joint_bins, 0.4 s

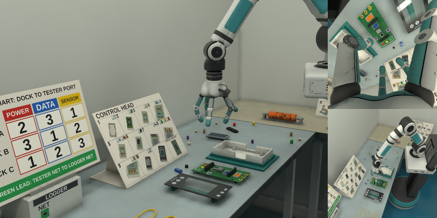R joints -25 29 118 0 33 41, 476 196 225, 0 0 -100, 96 -27 0, 77, tips 0 -46 147, 112 -36 131, 27 37 147, -27 37 147, -111 -36 131. Torso joints 841. Base. Camera 180 1541 616, 33 -91 -25, -94 -34 -3

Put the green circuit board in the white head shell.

128 129 128 128 127 128 124 128 128 128 128 128 128 128 128 128 128 128 128 128 128 128 101 128 128 128
